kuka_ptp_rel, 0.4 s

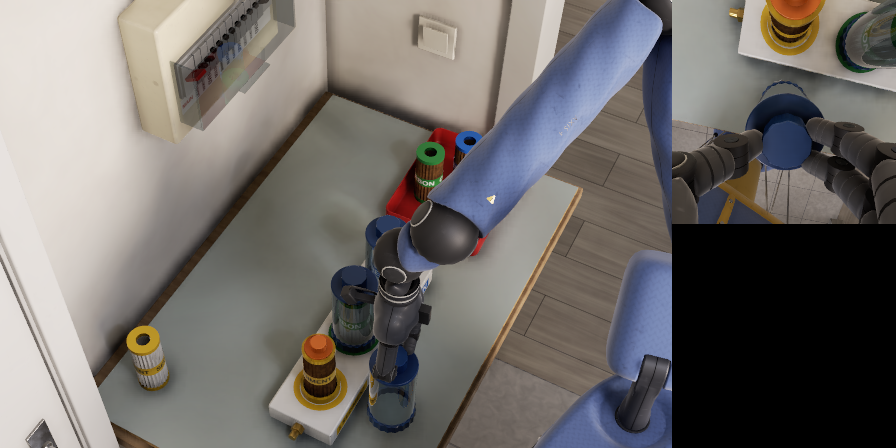R joints 146 10 -105 132 -47 37 -89, 407 107 1073, 1 0 -100, 61 -79 1, 32, tips 0 -28 176, 15 28 178, -15 26 178. Torso joints 560. Camera -287 648 2472, 54 -34 -77, -55 -84 -1

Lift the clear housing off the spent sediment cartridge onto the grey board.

PTP_REL {A1 -2.21, A2 -1.23, A3 -1.13, A4 1.41, A5 0.62, A6 -4.16, A7 2.85}
GRIP(17.2)
SET_torso({t1 1.4})
